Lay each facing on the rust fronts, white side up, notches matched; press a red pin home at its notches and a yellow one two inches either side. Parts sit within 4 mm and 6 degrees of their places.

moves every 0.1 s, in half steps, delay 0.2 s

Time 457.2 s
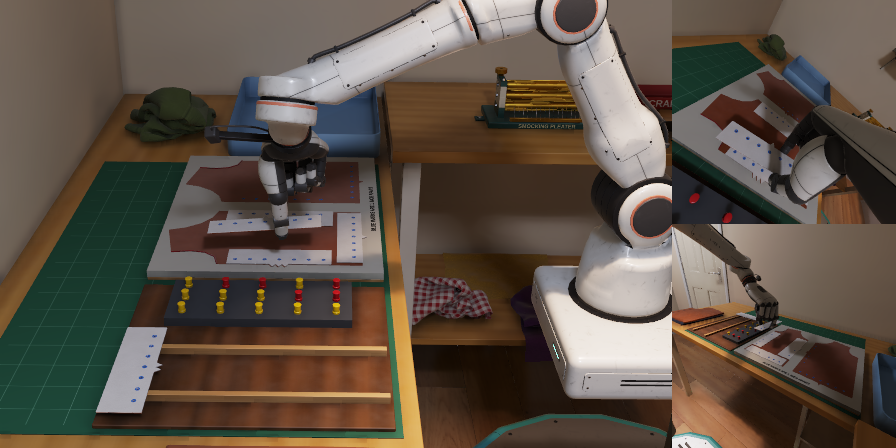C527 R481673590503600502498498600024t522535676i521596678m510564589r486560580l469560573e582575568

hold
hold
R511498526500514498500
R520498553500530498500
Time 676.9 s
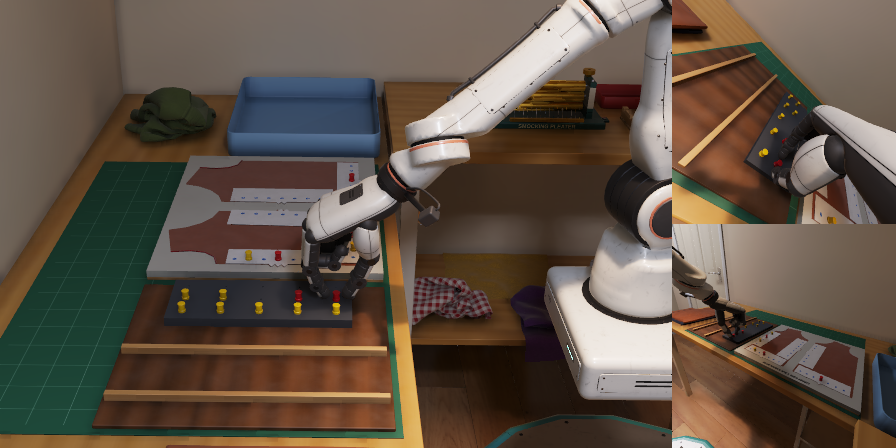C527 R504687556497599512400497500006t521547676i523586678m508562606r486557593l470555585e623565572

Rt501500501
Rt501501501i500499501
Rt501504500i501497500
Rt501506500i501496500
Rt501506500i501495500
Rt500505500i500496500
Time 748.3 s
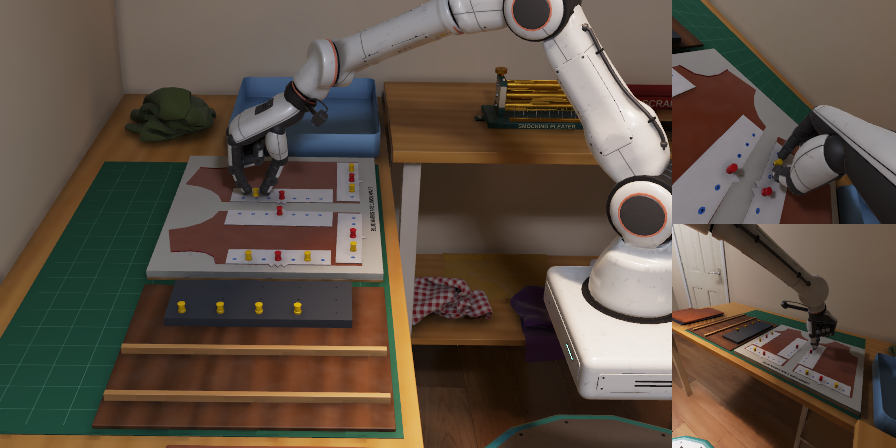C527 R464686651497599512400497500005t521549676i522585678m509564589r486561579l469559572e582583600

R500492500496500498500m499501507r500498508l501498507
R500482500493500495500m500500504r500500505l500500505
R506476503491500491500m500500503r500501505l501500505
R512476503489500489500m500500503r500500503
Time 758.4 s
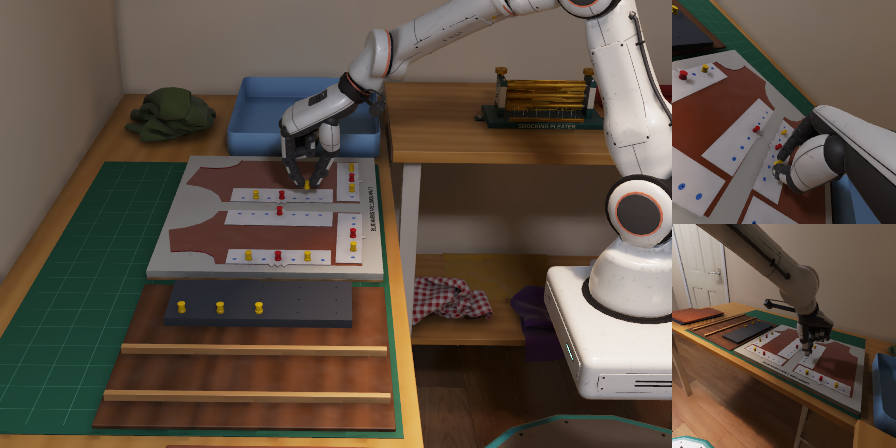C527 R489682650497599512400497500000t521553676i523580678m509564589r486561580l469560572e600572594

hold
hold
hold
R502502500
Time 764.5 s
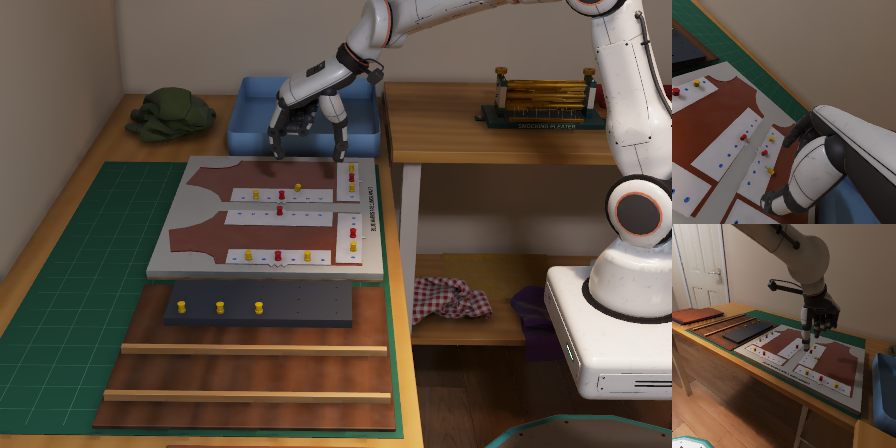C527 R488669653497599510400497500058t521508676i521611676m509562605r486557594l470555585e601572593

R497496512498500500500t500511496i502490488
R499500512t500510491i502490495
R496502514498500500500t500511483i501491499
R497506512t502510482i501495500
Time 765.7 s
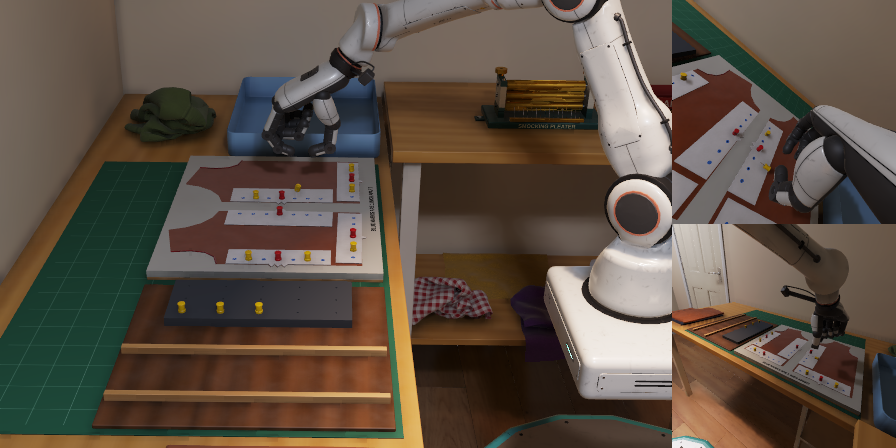C527 R486675659499600504400499502012t524543655i525589657m509562605r486557594l470555585e595576600

R502516502t500502500i499500500m500500501r500500501l500500501
R502514502498500500500t500504499i500498499m499500500r500500499l500500499
R500512500498502500500t500501500i500502500m500500501r500500501l500500501
R500512500498502500500
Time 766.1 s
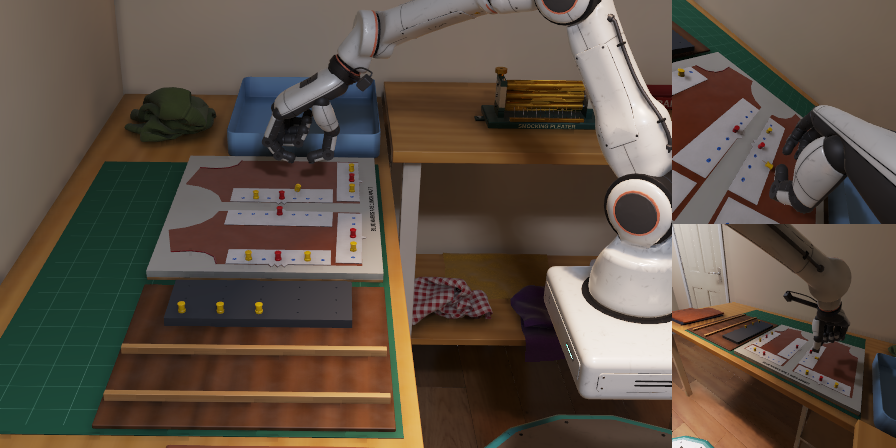C527 R486679660500600502400500502009t525545654i525587656m509562605r486557594l470555585e594577602

R500512500498500500500
R502512500498500500500
R502510500
R502508500
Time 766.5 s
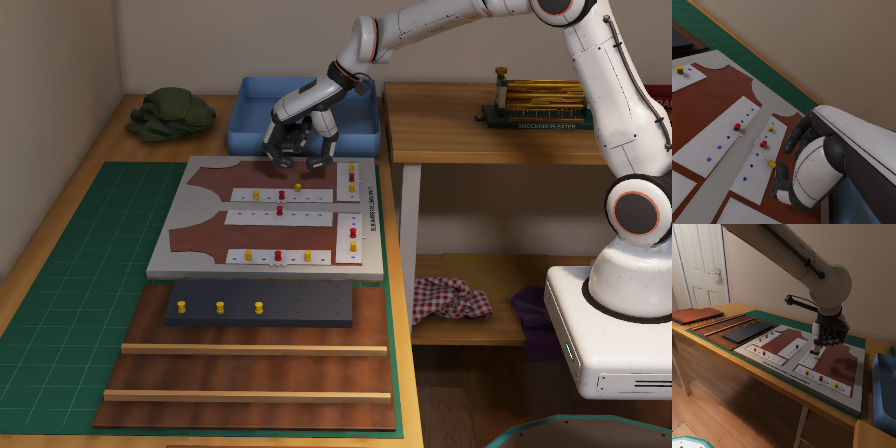C527 R486682660500600500400500503009t524545654i525589656m509562605r486557594l470555585e592579603

R502508500500500500500
R502510500
R500508498
R500506498
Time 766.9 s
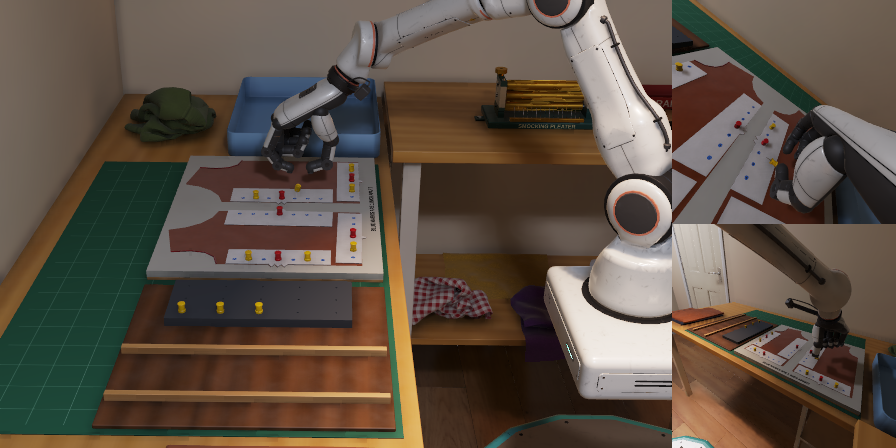C527 R486684661500600500400500503009t524545654i525589656m509562605r486557594l470555585e592579604

R502504498
R502504498
R502504498
R502504498
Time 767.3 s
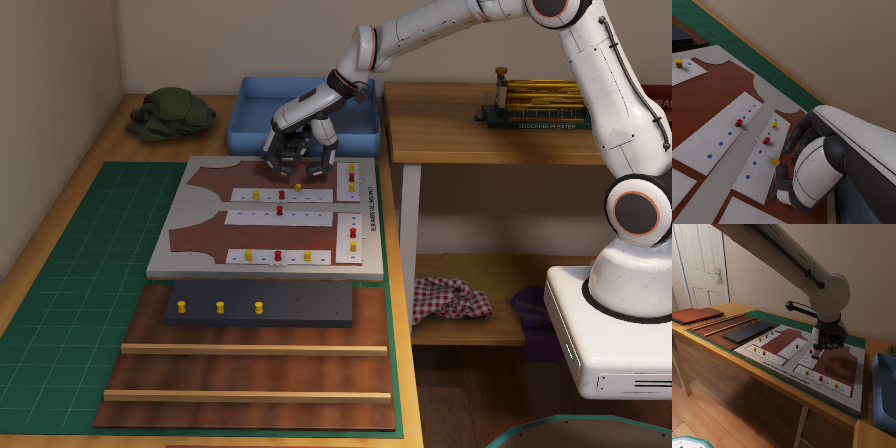C527 R486686660500600500400500503009t524545654i525589656m509562605r486557594l470555585e591579604

R502502500
hold
hold
hold
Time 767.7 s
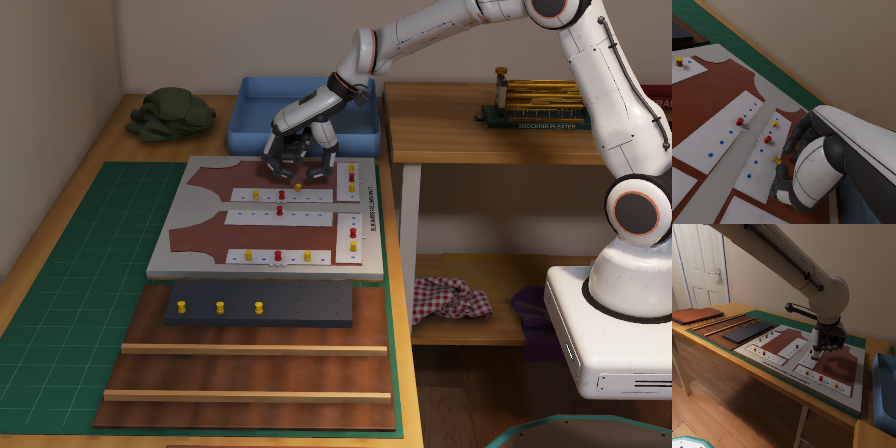C527 R486687660500600500400500503009t524545654i525589656m509562605r486557594l470555585e591580604

R500500498
R498504500500502500500
R496506500500504500500
R496506500500504500500
R496508500500504500500
R498510500
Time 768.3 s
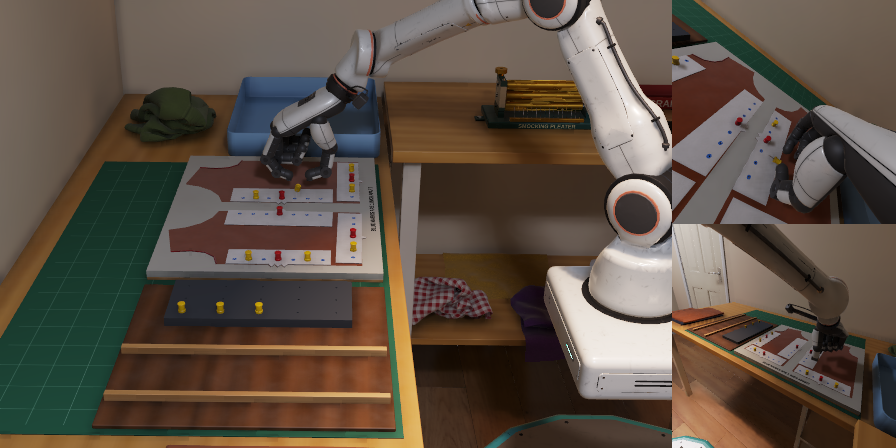C527 R485688661500600500400500505009t524545654i525589656m509562605r486557594l470555585e590580605

R500510498
R502508498
R502508500
R502508500
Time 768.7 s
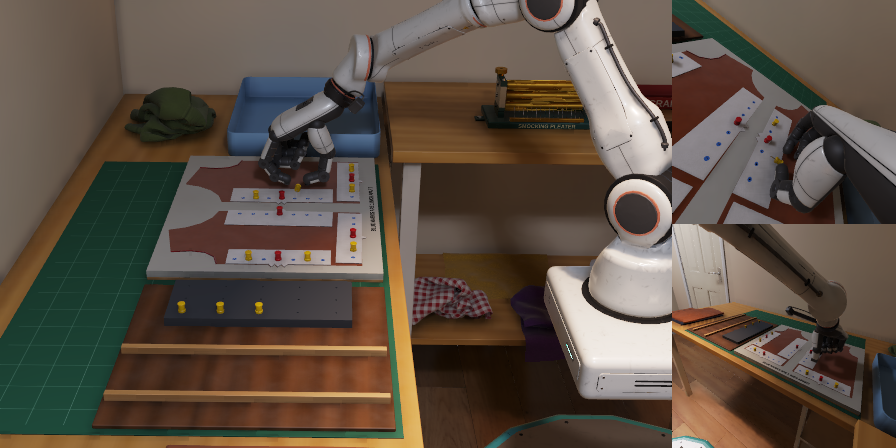C527 R484691661501600500400501506009t524545654i525589656m509562605r486557594l470555585e589581605

R502508498
R500506498
R500506500
R502506500
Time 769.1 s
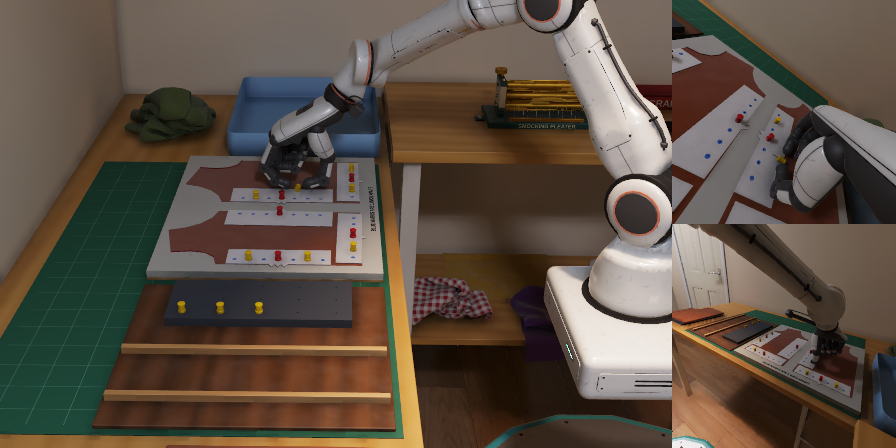C527 R484693661501600500400501506009t524545654i525589656m509562605r486557594l470555585e588582606

R502508498
R502498498i499501502
Rt500500501
hold
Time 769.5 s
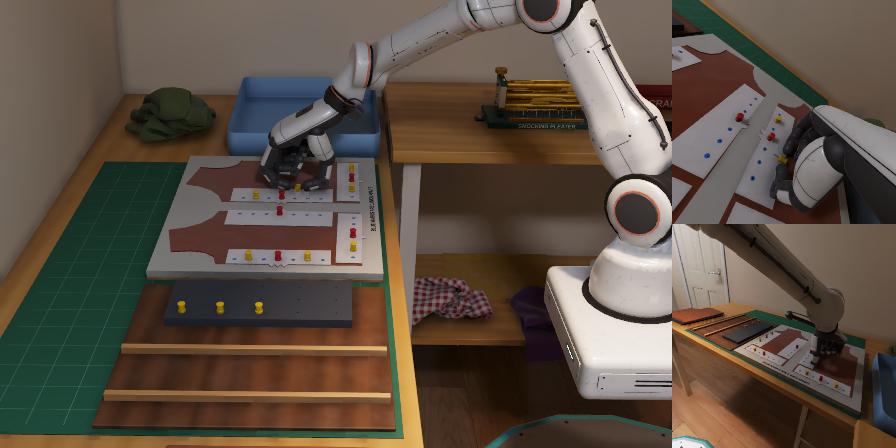C527 R484693661500600500400500506009t524545654i525588655m509562605r486557594l470555585e588582606

hold
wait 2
R502502498t500504500i500497501
R502504498t500505500i501495501
Ri501495500
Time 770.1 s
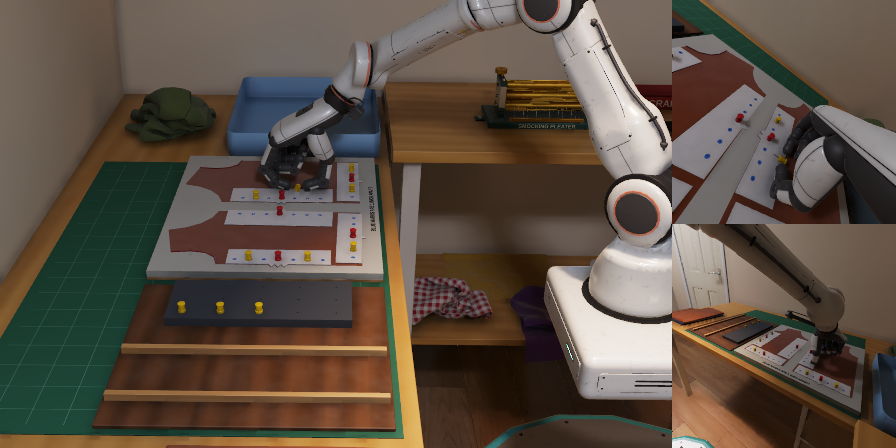C527 R484693661500600500400500506008t524545655i525588656m509562605r486557594l470555585e588582606

Rt500504499i501495500
Rt500503500i500496501
Ri500496501
Rt500498500i499501501
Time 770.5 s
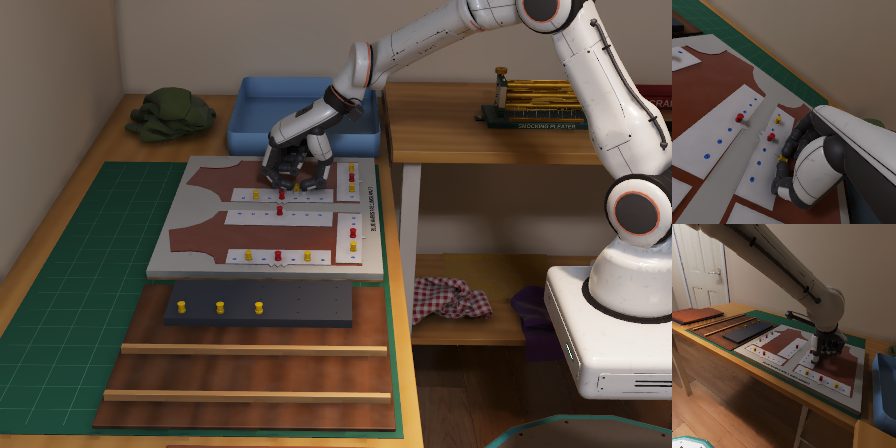C527 R484693661500600500400500506000t524551655i526581656m509562605r486557594l470555585e588582606

Rt500501498i500499499m499500499r500500498l501500498
Rt500503498i500498499m500499495r500500496l501500496
R504500500t500503499r500500496
R504494500t500503499m500500495r500500496l501501496
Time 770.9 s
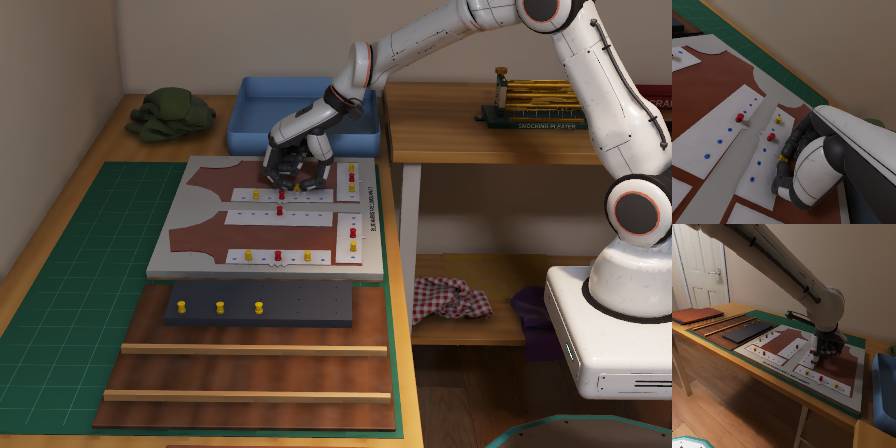C527 R484693661500600500400500506000t524551654i526580655m509562604r486557592l470555583e588582606

R504488500i500497499m500500495r500500496l501501496
R502482498t501503499r500500496
R502478498m500500496r500501496l500501497
R502476498m500500496r500501496l500501497
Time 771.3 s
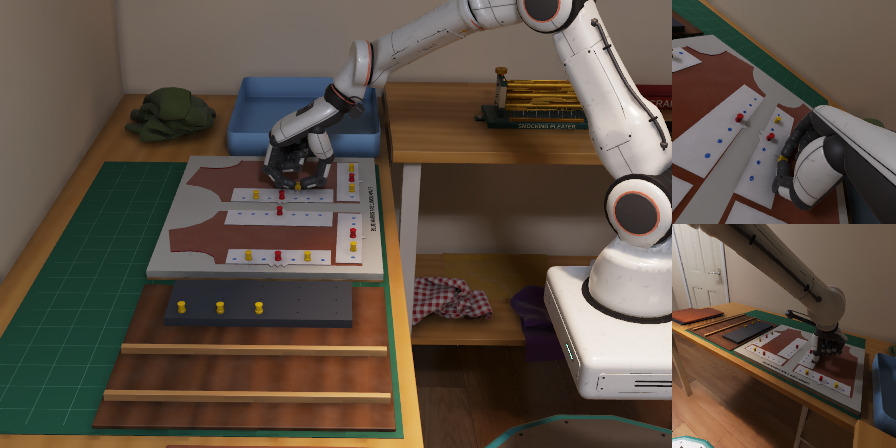C527 R484692661500600500400500506000t524551654i526579656m509562597r486557587l470556578e589581605

R502474500m500501496l500501497
R500472500m500501497r499501497l500501498
R500470498
R502472496m500501499r499502499l500501499
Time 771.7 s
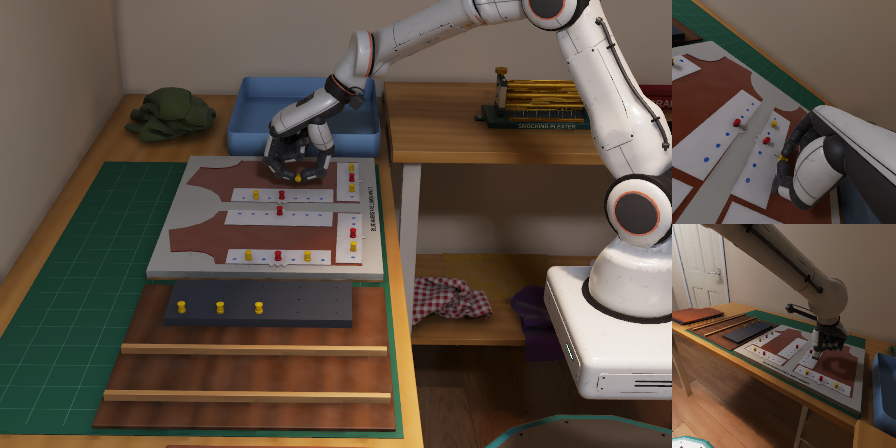C527 R484686661500600500400500506000t524551654i526579656m509563593r486558583l470558575e590580604

R502482498
R502492500500500498500
hold
hold
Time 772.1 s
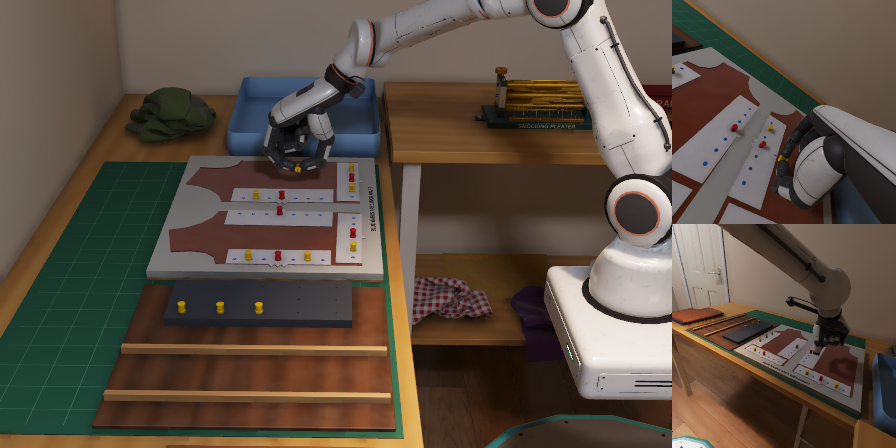C527 R484683661501600500400501506000t524551654i526579656m509563592r485559582l469559574e591579603

R507494493
R514490488502502500500
R516490484504508500500
R516492482508514499500
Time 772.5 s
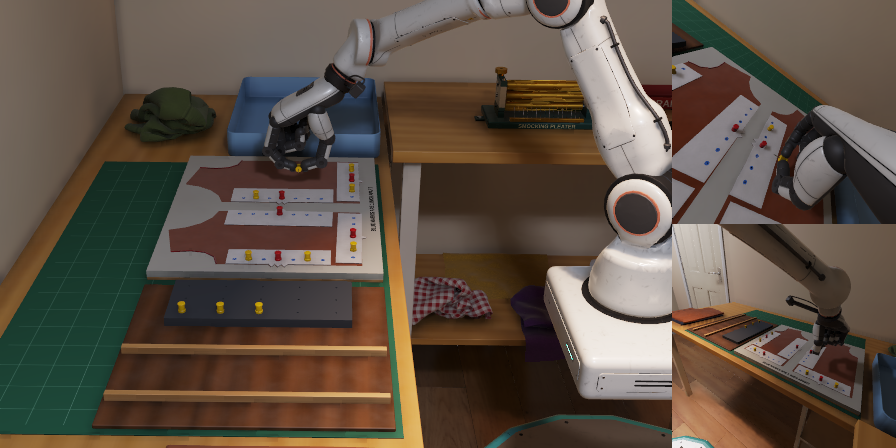C527 R485682660501600500400501507000t524551654i526579656m509563592r485559582l469559574e592578602

R519494478510518497500
R521492474512520497500
R523494473514522498500
R524494471515522496500
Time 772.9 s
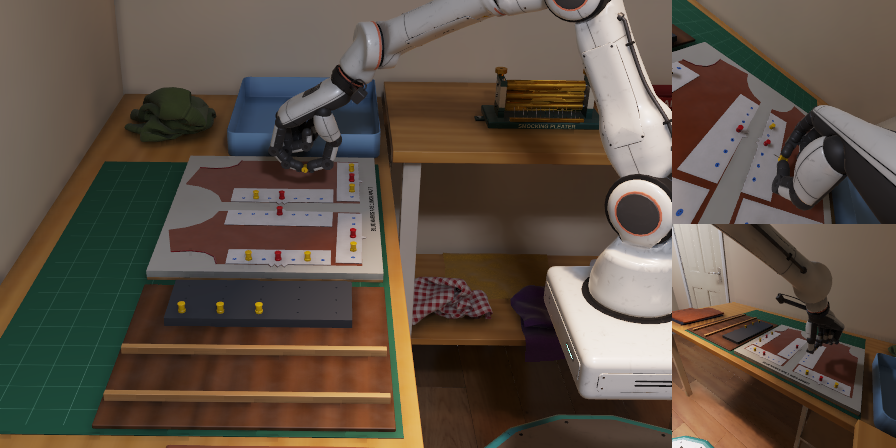C527 R489681656503600507402501520000t525551654i526579656m509563592r485559582l469559574e598573595

R522496472513522495500
R519496476513520495500
R519496476513520494500
R521498474513520494500
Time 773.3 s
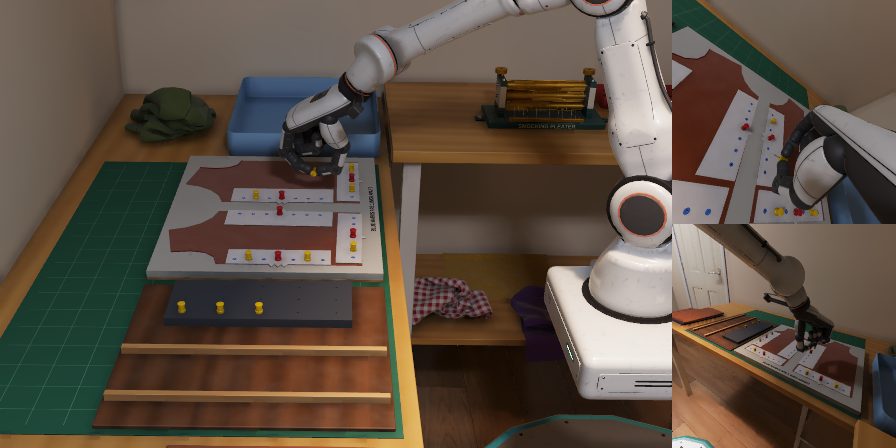C527 R494680650507599516407501536000t525551654i526579656m509563592r485559582l469559574e603570587

R521498474511522493500
R521498474511524493500
R521498474513524492500
R521500474513522490500
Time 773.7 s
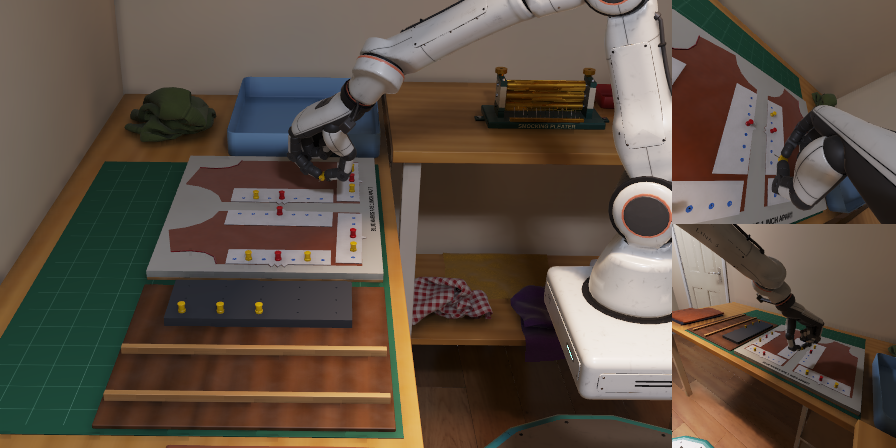C527 R499680645514597522414501551000t525551654i526579656m509563592r485559582l469559574e606569583

R521500474513524490500
R521500476511524489500
R521500474511524489500
R521500474509524489500
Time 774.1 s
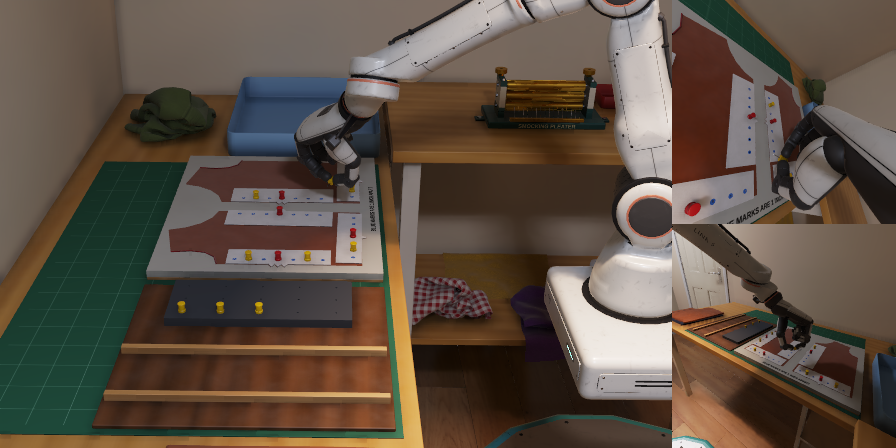C527 R504679640524593528424500565000t525551654i526579656m509563592r485559582l469559574e604569580

R521502474510524487500
R521502476510524487500
R521502476508524487500
R521502476508524487500
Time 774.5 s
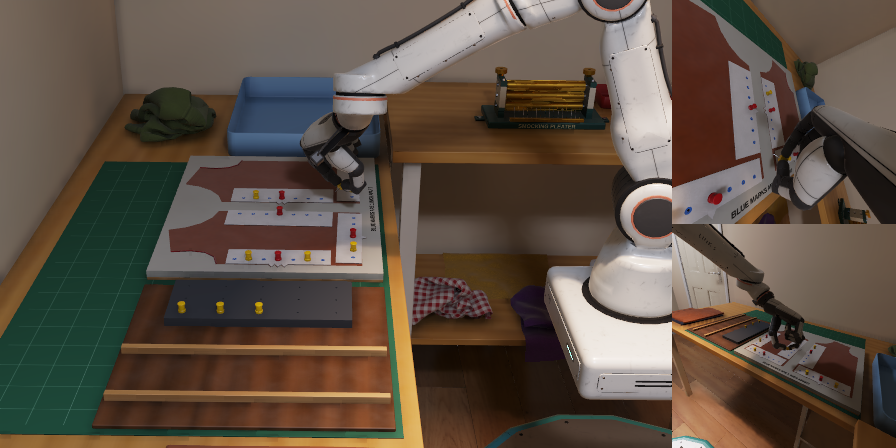C527 R509679635536589530437499578000t525551654i526579656m509563592r485559582l469559574e599570578

R521502476506524485500
R523502477506524485500
R523502477506524485500
R521504476506524485500
